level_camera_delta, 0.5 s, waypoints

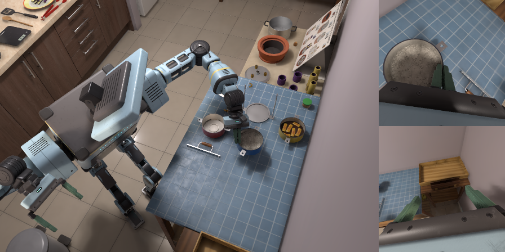R -465 923 336, 68 60 -42, -44 -12 -89, 110. L 120 1270 782, 6 82 -57, -99 -1 -12, 4. Base. Camera 1376, -7 82 57, 100 9 0

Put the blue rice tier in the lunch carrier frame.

R499426501499500500500 L499414500499501498496 B500500500
